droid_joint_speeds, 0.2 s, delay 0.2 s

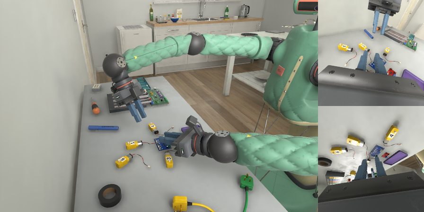R joints 99 -7 -100 40 -48 92 83, 900 261 111, -37 29 -88, -59 -81 -1, 24. L joints 114 73 -127 112 -4 6 -87, 819 361 83, 71 -65 -27, -68 -73 -1, 21. Torso joints 467. Camera 886 914 507, -8 -88 -48, -99 10 -2

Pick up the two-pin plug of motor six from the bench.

[0.00, 0.00, -0.01, 0.01, 0.00, 0.01, 0.00, 0.78, 0.42, -0.27, -0.41, -0.30, -0.81, 0.64, 0.89, 0.86, 0.001]
